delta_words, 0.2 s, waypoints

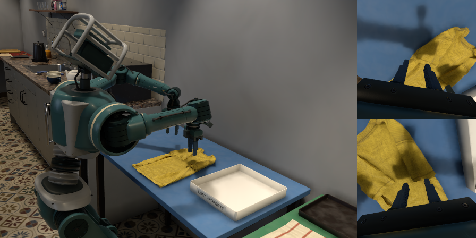R 100 619 1406, 4 100 -6, 43 -7 -90, 37. L -5 577 1555, -1 100 0, 93 1 -37, 37. Base. Camera 1507, 2 31 95, 100 -5 0

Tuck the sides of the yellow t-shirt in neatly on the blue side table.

R left 4 down 13 away 2 tipnear 1 ccw 6 L right 1 down 3 away 1 cw 5 B500500500
